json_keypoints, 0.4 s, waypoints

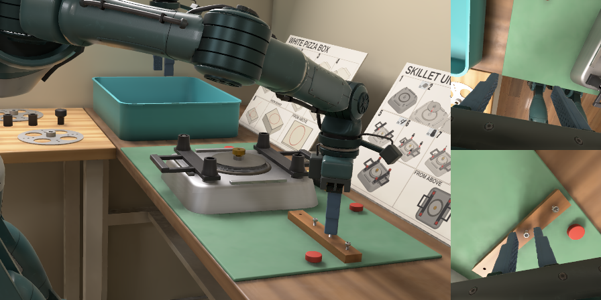R 520 -313 843, 0 0 -100, -53 -85 0, 25. L 401 296 1011, 1 -1 -100, 0 -100 1, 80. Base. Camera -54 -1245 1241, 36 90 -25, 93 -36 6
{"right": {"points": [520.1, -312.8, 963.5, 531.7, -294.3, 843.4, 508.1, -332.3, 843.6]}, "left": {"points": [400.1, 297.0, 1130.9, 401.0, 246.3, 1011.2, 401.0, 346.5, 1010.7]}, "base": [0.0, 0.0, 0.000]}

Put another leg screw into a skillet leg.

{"right": {"points": [519.2, -313.9, 960.6, 525.0, -305.6, 840.6, 514.4, -322.6, 840.6]}, "left": {"points": [400.1, 297.1, 1131.0, 401.1, 246.3, 1011.3, 401.0, 346.6, 1010.8]}, "base": [-0.2, -0.2, 0.000]}
